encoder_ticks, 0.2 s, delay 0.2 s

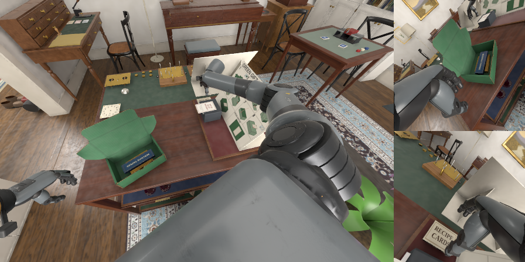R joints 35 61 -44 68 48 -45 43, 670 -514 922, -1 1 -100, 92 -39 -1, 83, tips 17 -3 124, 28 96 125, 6 96 125, -17 97 121. L joints 109 98 -144 132 68 -11 14, 462 262 986, 1 -1 -100, -71 70 -1, 31, tips 17 -23 123, 26 -71 124, 6 -71 125, -15 -71 121. Torso joints 743. Base. Head -36 55. Camera 108 -42 1492, 46 -34 -82, -59 -81 0
2447,2745,1547,2817,2597,1533,2542,83,17,-3,124,28,96,125,6,96,125,-17,97,121,3288,3158,407,3550,2825,1922,2212,31,17,-23,123,26,-71,124,6,-71,125,-15,-71,121,743,0,0,2048,1639,2673

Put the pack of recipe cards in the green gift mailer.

2483,2682,1525,2709,2598,1566,2503,96,17,-13,122,29,106,123,6,107,125,-18,104,121,3287,3156,407,3549,2825,1924,2213,31,17,-23,123,26,-71,124,6,-71,125,-15,-71,121,743,0,0,2048,1640,2673
